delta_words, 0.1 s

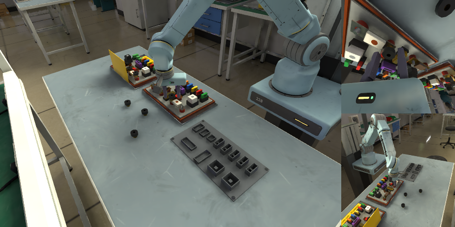R -43 469 664, 1 100 0, -100 1 6, 40. Base. Camera 533, -4 65 76, 100 6 0

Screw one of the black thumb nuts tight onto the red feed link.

R right 2 near 9 ccw 29 B500500500
